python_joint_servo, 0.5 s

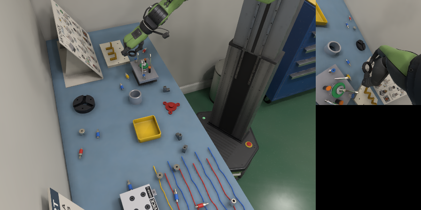R joints -14 38 116 -72 27, 402 -402 181, -6 -37 -93, 97 -25 3, 20, tips 17 22 107, 17 70 108, 6 44 65, -10 42 57. Torso joints 930. Base. Camera 1074 300 927, -51 -41 -76, -63 78 1
arm.servo_j([-0.253, 0.661, 2.026, -1.257, 0.468])
arm.gripper.move(0.020)
arm.move_thumb(0.017, 0.022, 0.107)
arm.move_index(0.017, 0.070, 0.108)
arm.move_middle(0.006, 0.044, 0.065)
arm.move_ring(-0.010, 0.042, 0.057)
torso.move(0.930)
base.move(0.000, 0.000, 0.000)

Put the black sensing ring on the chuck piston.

arm.servo_j([-0.472, 0.706, 2.023, -1.028, 0.542])
arm.gripper.move(0.005)
arm.move_thumb(0.017, 0.025, 0.106)
arm.move_index(0.018, 0.065, 0.107)
arm.move_ring(-0.010, 0.041, 0.058)
